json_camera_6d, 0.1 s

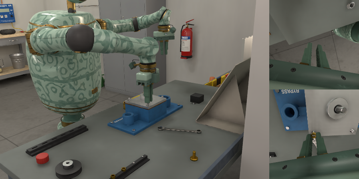R 57 40 1098, 4 95 30, 51 -28 81, 12. L 169 -213 1536, 4 95 31, -96 12 -25, 13. Base. Camera 491, -4 -95 -31
{"right": {"position": [0.057, 0.040, 1.098], "rotation": [-0.856, -0.124, 0.501, 0.515, -0.279, 0.811], "gripper": 0.012}, "left": {"position": [0.169, -0.213, 1.536], "rotation": [0.279, 0.285, -0.917, -0.960, 0.121, -0.254], "gripper": 0.013}, "base": [0.000, 0.000, 0.000]}

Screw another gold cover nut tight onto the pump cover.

{"right": {"position": [0.057, 0.048, 1.100], "rotation": [-0.857, -0.121, 0.501, 0.514, -0.280, 0.811], "gripper": 0.000}, "left": {"position": [0.169, -0.213, 1.536], "rotation": [0.279, 0.285, -0.917, -0.960, 0.121, -0.254], "gripper": 0.013}, "base": [0.000, 0.000, 0.000]}
